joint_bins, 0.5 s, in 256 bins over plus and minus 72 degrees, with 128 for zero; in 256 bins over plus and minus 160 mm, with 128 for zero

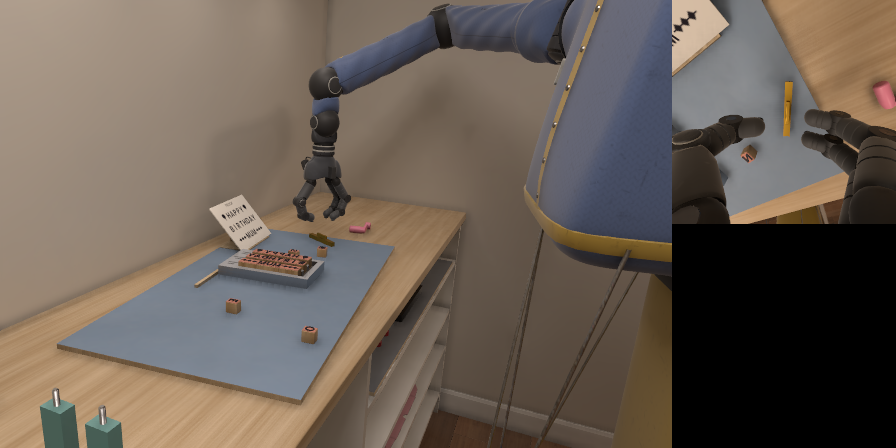R joints 106 62 -127 113 -65 -2 -93, 641 -450 76, 0 1 -100, -63 -77 -1, 45, tips 0 -34 159, 15 33 160, -15 33 161. Torso joints 806. Base. Camera 329 868 455, 19 -94 -28, -98 -21 5

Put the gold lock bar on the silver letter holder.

123 129 133 127 126 126 126 75 128 128 128 128 128 128 128 128 128 129 128 128 128
